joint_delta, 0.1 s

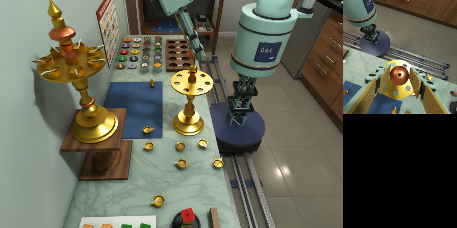R joints 49 38 96 13 69 21, 527 -463 383, -9 43 -90, 98 21 0, 55. Torso joints 274. Camera 1197 -565 726, -71 2 -70, 3 100 1

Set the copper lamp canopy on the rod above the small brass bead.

R500503505501488498490
